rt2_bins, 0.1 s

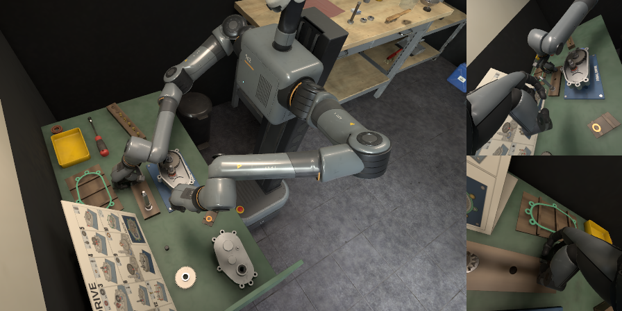R 656 11 835, -22 4 -97, 90 -37 -22, 7, tips 17 30 107, 25 63 109, 6 44 74, -13 40 66. L 539 265 1014, 0 0 -100, -56 83 0, 9, tips 17 -28 107, 26 -64 109, 6 -44 75, -13 -41 66. Base. Camera 678 599 1807, -37 -44 -82, -85 52 10

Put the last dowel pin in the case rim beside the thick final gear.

0 128 128 128 138 131 126 236 128 128 128 128 128 128 128 128 128 128 128 128 128 128 128 128 128 128 231 128 128 128 128 128 128 128 128 128 128 128 128 128 128 128
